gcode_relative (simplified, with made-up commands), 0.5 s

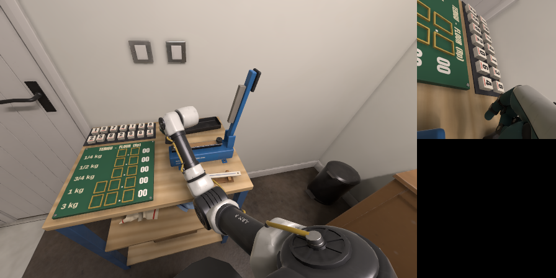R 662 -245 59, 24 -23 -94, 86 50 10, 33, tips 15 13 124, 15 80 125, 6 43 75, -10 40 66, -21 39 59. Base. Head -35 37. Camera 112 -52 555, 59 -45 -67, -56 -82 6

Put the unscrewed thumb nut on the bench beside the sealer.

G91 G1 X-9.0 Y-17.4 Z-0.8 A-8.4 B-2.8 C17.5 S33.2
